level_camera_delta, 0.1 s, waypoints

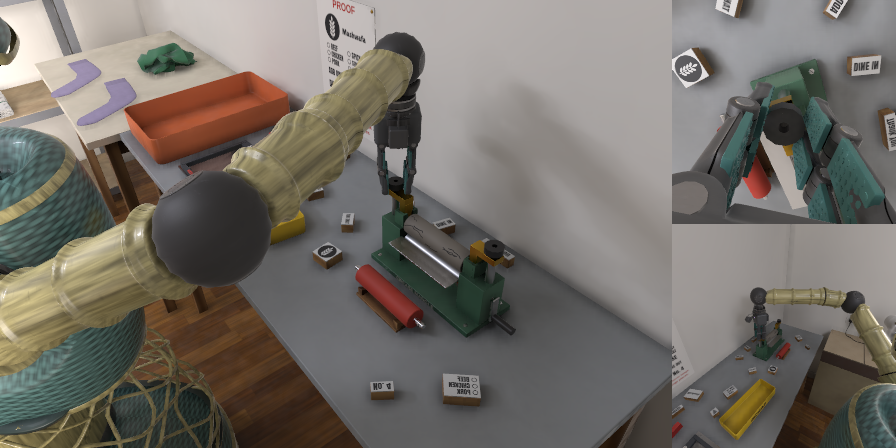R 79 546 836, -1 100 0, 100 1 -3, 29. Camera 722, -4 61 79, 100 6 0

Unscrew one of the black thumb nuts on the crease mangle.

R501499497501423500492
